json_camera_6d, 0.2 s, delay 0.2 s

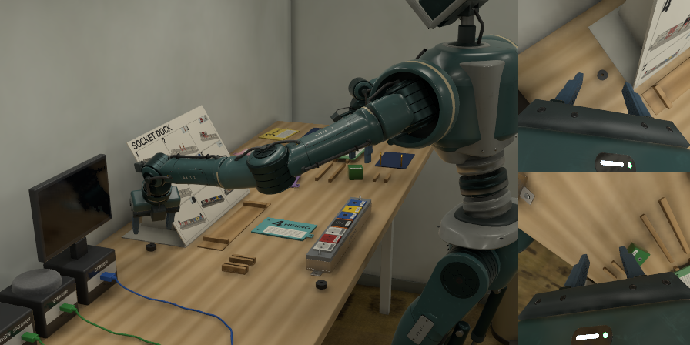R 307 -48 2161, 4 95 32, -61 -23 76, 55. L -261 132 1749, -18 66 73, 94 -11 33, 71. Base. Camera 757, -2 -95 -32
{"right": {"position": [0.307, -0.048, 2.161], "rotation": [-0.792, 0.221, -0.569, -0.610, -0.233, 0.757], "gripper": 0.055}, "left": {"position": [-0.261, 0.132, 1.749], "rotation": [-0.300, -0.743, 0.598, 0.937, -0.113, 0.330], "gripper": 0.071}, "base": [0.000, 0.000, 0.000]}

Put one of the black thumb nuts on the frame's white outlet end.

{"right": {"position": [0.307, -0.048, 2.161], "rotation": [-0.792, 0.221, -0.570, -0.610, -0.233, 0.757], "gripper": 0.055}, "left": {"position": [-0.267, 0.153, 1.757], "rotation": [-0.344, -0.744, 0.573, 0.921, -0.147, 0.362], "gripper": 0.071}, "base": [0.000, 0.000, 0.000]}
